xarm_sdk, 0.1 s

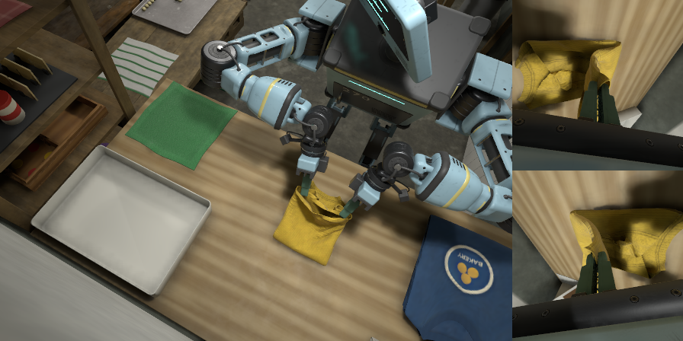R 496 -54 128, 49 22 -84, -86 -2 -51, 4. L 502 70 130, 50 -21 -84, 86 1 51, 4. Base. Camera 922 -24 991, -42 -19 -89, -48 88 4
right.set_servo_cartesian([496.1, -53.6, 128.2, -148.8, 10.4, -82.7])
right.set_gripper_position(31)
left.set_servo_cartesian([501.7, 69.8, 129.9, 148.7, 10.5, 84.3])
left.set_gripper_position(32)
base.move(0.0, 0.0, 0.0)

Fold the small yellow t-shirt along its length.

right.set_servo_cartesian([490.3, -53.3, 122.0, -148.4, 10.3, -82.6])
right.set_gripper_position(24)
left.set_servo_cartesian([494.9, 69.8, 123.8, 148.3, 10.2, 84.2])
left.set_gripper_position(23)
base.move(0.0, 0.3, 0.0)
